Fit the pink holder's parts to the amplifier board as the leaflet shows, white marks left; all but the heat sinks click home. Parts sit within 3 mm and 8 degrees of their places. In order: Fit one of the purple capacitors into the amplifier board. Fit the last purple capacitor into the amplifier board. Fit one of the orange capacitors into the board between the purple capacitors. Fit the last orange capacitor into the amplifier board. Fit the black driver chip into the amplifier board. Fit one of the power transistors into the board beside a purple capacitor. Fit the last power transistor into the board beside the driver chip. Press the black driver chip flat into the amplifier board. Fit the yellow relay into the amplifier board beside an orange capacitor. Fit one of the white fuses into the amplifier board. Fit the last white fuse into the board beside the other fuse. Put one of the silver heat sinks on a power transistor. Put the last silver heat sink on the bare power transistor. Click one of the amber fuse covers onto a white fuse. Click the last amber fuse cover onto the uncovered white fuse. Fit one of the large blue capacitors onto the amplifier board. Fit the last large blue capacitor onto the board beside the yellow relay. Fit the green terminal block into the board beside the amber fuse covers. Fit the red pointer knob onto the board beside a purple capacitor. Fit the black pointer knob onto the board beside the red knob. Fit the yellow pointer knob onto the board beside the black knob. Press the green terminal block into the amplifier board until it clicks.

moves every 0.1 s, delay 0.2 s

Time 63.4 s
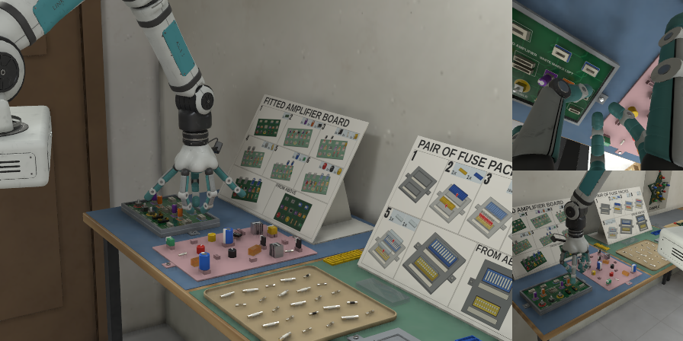C516 R467649702500600501520501402034t500475647i611464631m515520646r485520646l388464630e427506654

R535502470500461500500
R528507476500469500500
R518510483500479499500i502499498
R509508491500489499500
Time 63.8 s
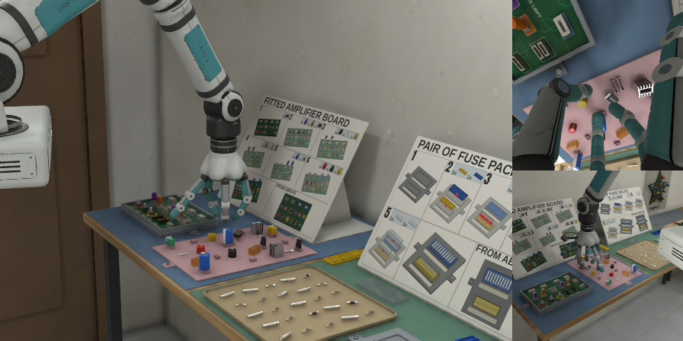C516 R483650688499600501571501429035t500474647i612464630m515520646r485521646l388464630e436507646

R502504497
hold
R499499499
hold
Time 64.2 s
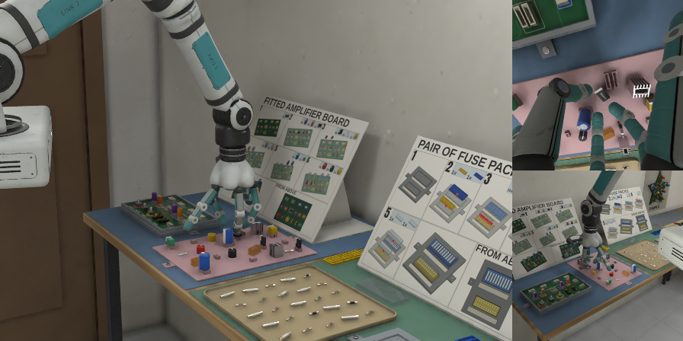C516 R486654685499600501580501440035t500474647i613463629m515520646r485521646l388464630e439510645

hold
R503503500500498500500
R505507501499496500500
R504510501499497499500i499500500
R502511500500498499500
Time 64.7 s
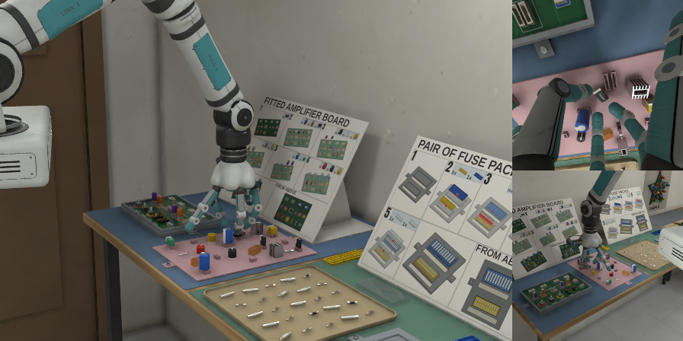C516 R487655686500600500581501442035t500474647i613463629m515520646r485521646l388464630e440510645

R500509499i500500499
R500506499i502499498
Ri502499498
R499500499
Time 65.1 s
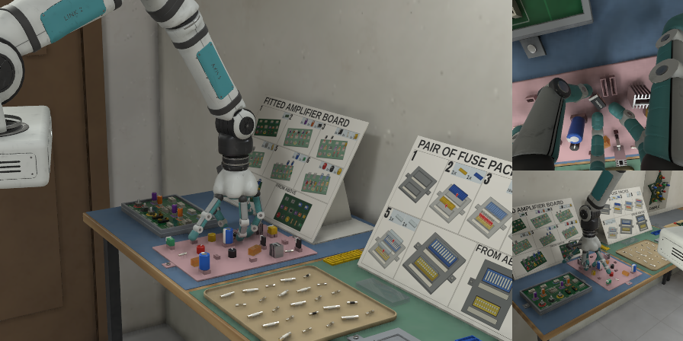C516 R488660686500600500583500444035t500474647i609464632m515520646r485521646l388464630e441515646

Rt500502500i503499497m499499500r501499500
Rt500505500m498497500r503496500
R499500499
Rt500505500m497497500r503496500
Rt500505500m497497500r503496500
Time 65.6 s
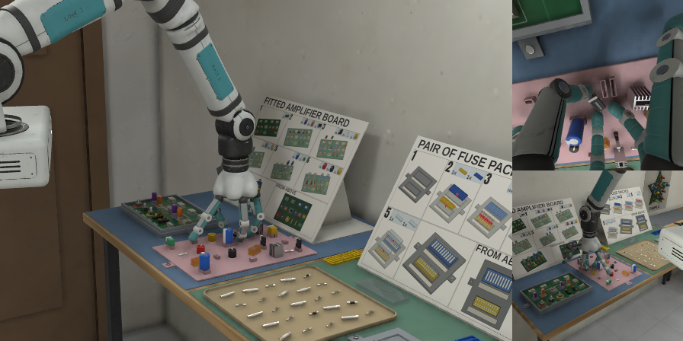C516 R488660686500600500583500444032t500477647i610464632m514519646r486520647l388464630e442515646

Rt500505500m497496500r503496500
Rt500501499m499499499r501499499
Rt500504497i501500499m498497497r503497497l503501503
Ri498501502l506502505
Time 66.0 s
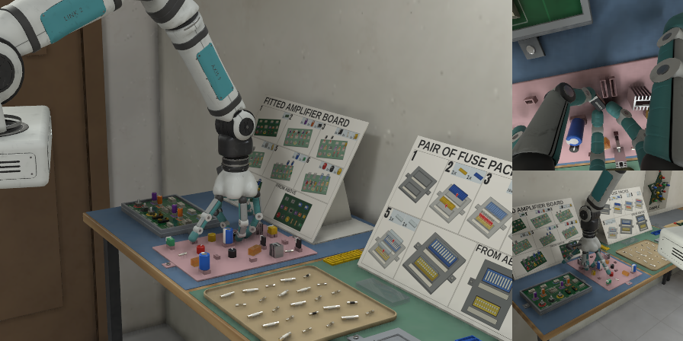C516 R488660686500600500583500444024t500481647i610464632m512517647r488516647l388464630e442515646

Rt500505498i497501503m497496498r503496498
Ri497501503l505502504
Rl506502505
hold
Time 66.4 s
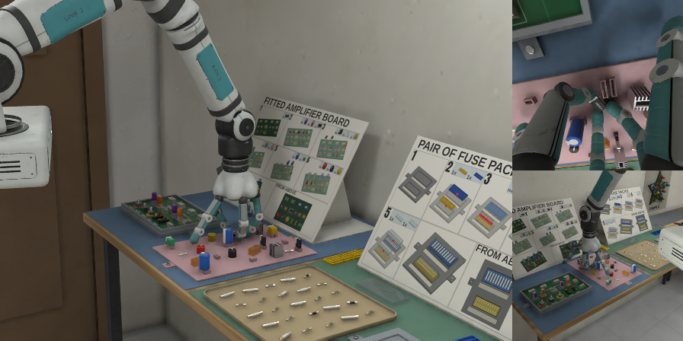C516 R488660686500600500583500444024t500481646i608465634m512517646r488516646l393465634e442515647

Ri499501501l505501503
Rl501500500
hold
Rl503501502
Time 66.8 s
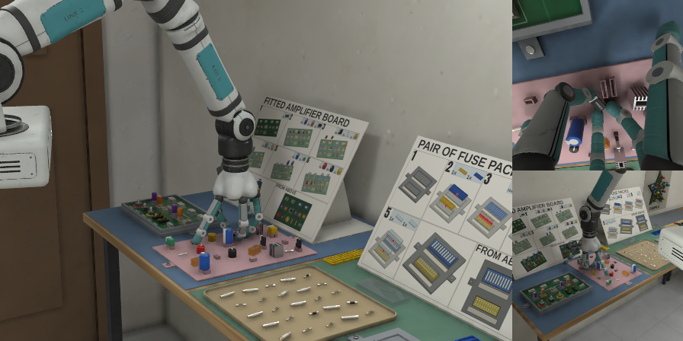C516 R488660686500600500583500444023t500481646i604466637m512516646r488516646l399467639e442515647

hold
R499497499
R499492499
R499484499
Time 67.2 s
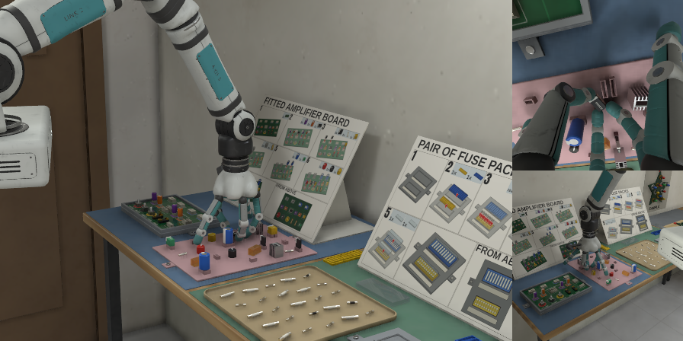C516 R488660686500600500583500444023t500481646i604466637m512516646r488516646l401468640e442515647

R496478498500498500500
R485480497500491500500
R472486497500482500500
R455493495500471500500
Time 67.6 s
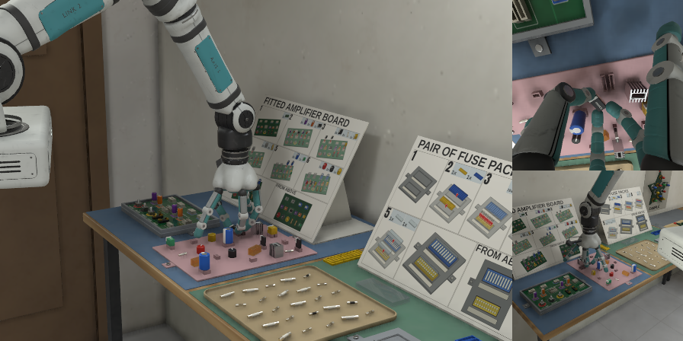C516 R487654686500600500584500445023t500481647i604466637m512516646r488516647l403468641e440511645

R441497493500463501500
R433501493500459501500
R432505493500458500500
R435511493500459500500
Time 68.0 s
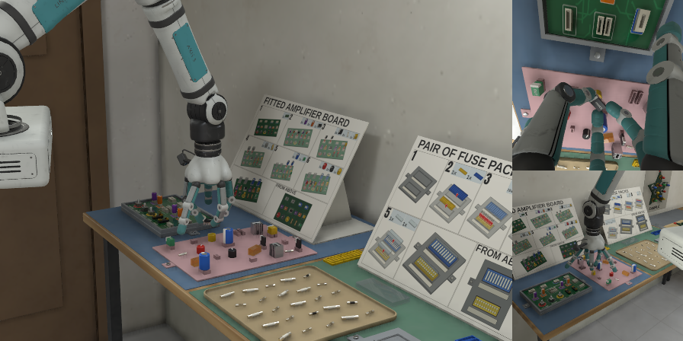C516 R469651684500600500598500482023t500481647i604467637m512516646r488516647l403468641e431502646

R441516493500463501500
R457516494500473501500
R473514496500483501500
R487510498500492501500
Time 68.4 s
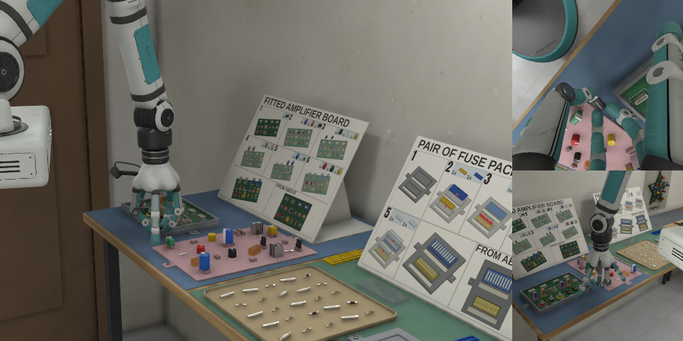C516 R441656682501600500591500542023t500481647i604467637m512516646r488515646l403468641e420498652

R496505498m496497498r504498499
R500502499
R500502499t500503499m497498499r503499499
Rt500501499m499499499r501499499
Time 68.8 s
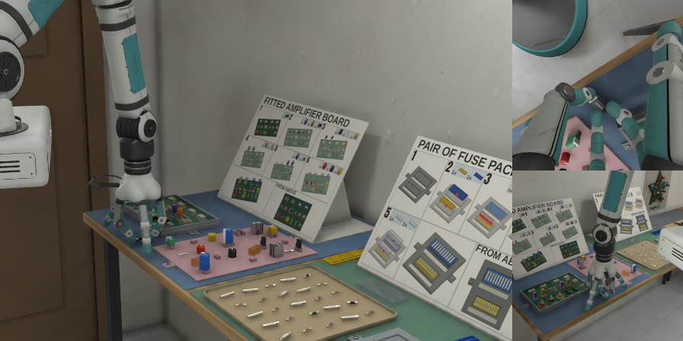C516 R434660682500600500583500556023t500481646i604467637m512516646r488515646l403468641e418501655

Rt500499500m501500500r500500499
Rr499500500
Rt500499500m500501500r499501500
Rt500499500m501501500
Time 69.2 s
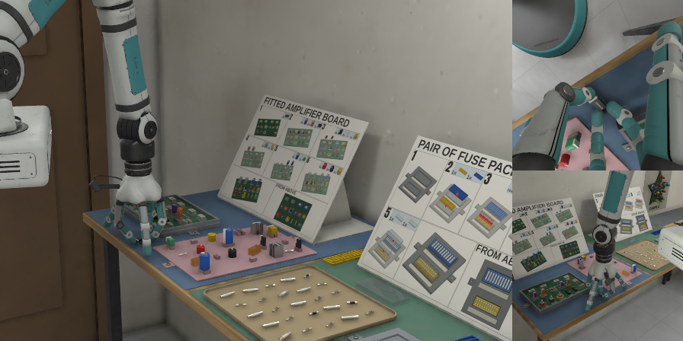C516 R434661682500600500583500555024t500481647i604467637m513517647r488515647l403468641e418501656

Rt500497500m502503500r498503500
Rt500496500m503505500r498504500
Rm502503500r498503500
Rt500498500l499500499
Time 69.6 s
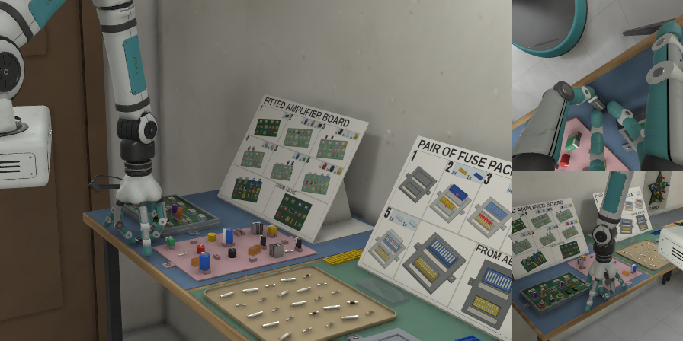C516 R434661682500600500583501555028t500479647i604467637m514518647r487517647l403468641e418501656

Rt500499500i502499498l496499497
Rt500499500
hold
hold
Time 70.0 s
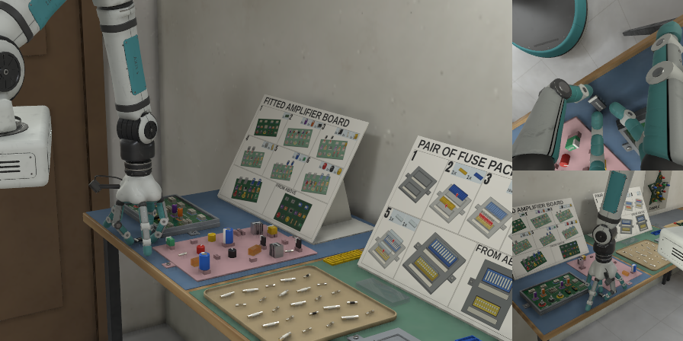C516 R434661682500600500583501555034t500475647i604466637m516521647r485519647l401468640e418501656

R499495499500499500500
R499490499500497500500t500502500i510497491m499499500r502499500l488496491
R500486499500490500500t500505500m497496500r503497500
R500484499500480500500i509497492
R501489499501467500500t500502499m499499499r501499499
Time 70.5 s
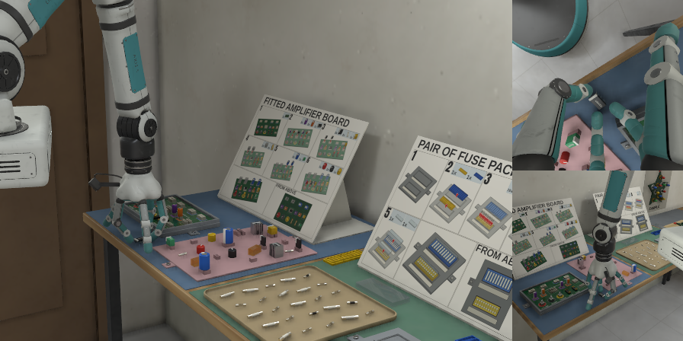C516 R434659682500600500582501557034t500475647i604466637m516521647r485519647l396466637e418500655

R501495500501456500500t500505498i502499498m497497498r503496498l501500501
R501499500500450500500t500501500i504499496m499499500r501500500l500500499
R501499500500449499500t500499501r500500501
R501499500500449499500t500498501i504499496m500500501l499500499
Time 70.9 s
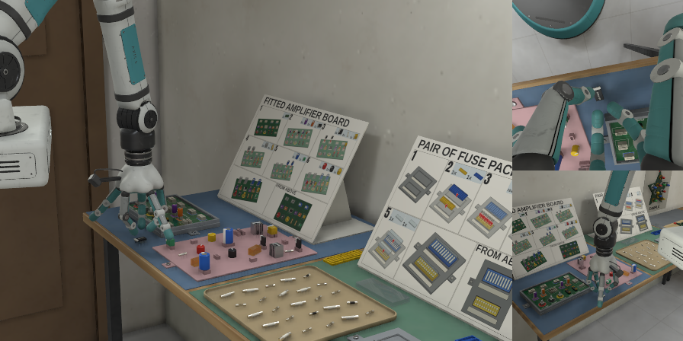C516 R435655682500600500548500588026t500480646i610464632m513518646r488517646l388463630e417496652

R501499500500450500500
R501499499500457500500i502499497l498499498
R500499499500467500500l496499496
R500499499500480500500i502499498
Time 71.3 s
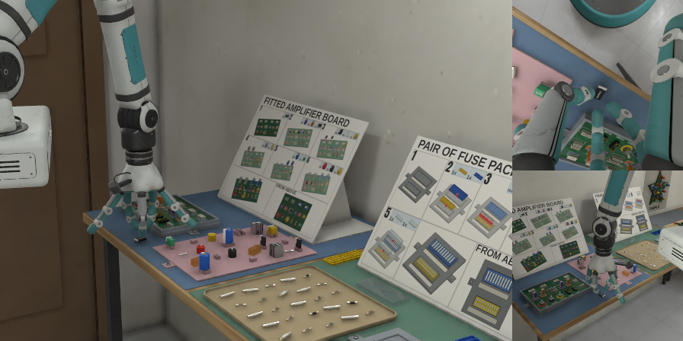C516 R435655682500600500474500596025t500480647i610465632m512517647r488517647l390464632e417497652

R500499499500491500500i502499498
hold
Ri504499496
hold
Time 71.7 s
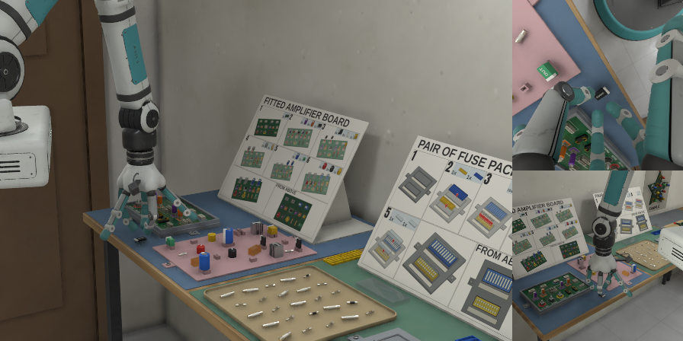C516 R436655682500600500443500582025t500480647i609465633m512517647r488517647l389464631e417497652

hold
R496503499501498500500
R494507499501497500500
R495510499500497500500
R497511499
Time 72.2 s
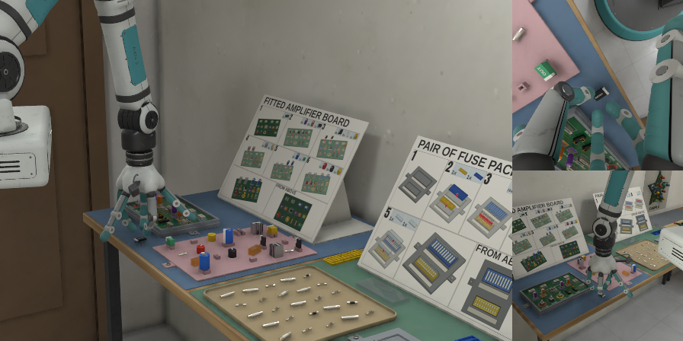C516 R435656682500600500441500581025t500480647i609465633m512517647r488517647l389464631e417497653

R498510499
R499506499
R500502499
hold
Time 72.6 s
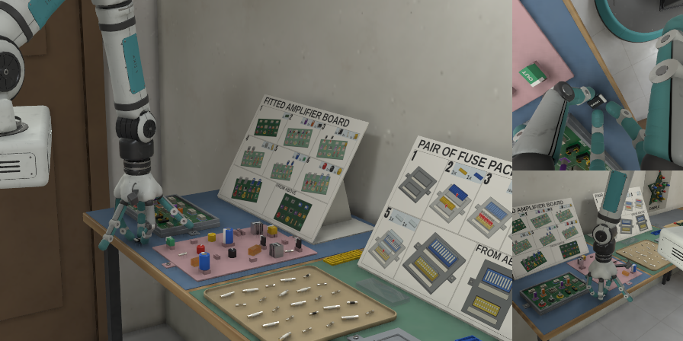C516 R434661682500600500440500580025t500480647i609465633m512517647r488517647l389464631e418501655

hold
R499500499t500502500m499499500r501498500l498499498
Rt500505500m497496500r503496500
Rr503496500
Rt500505500m497496500r503495500
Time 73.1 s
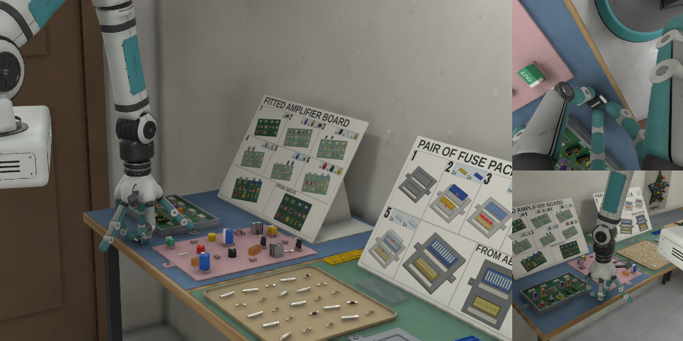C516 R434661682500600500440500580024t500481647i609465633m512516647r488516647l389464631e418501656

R499501498t500505500m497496500r504495500
Rt500501500m497496500r504495500
Rt500502498m499498498r502497498
Rt500505497i501499499m498496497r503496497l501500501
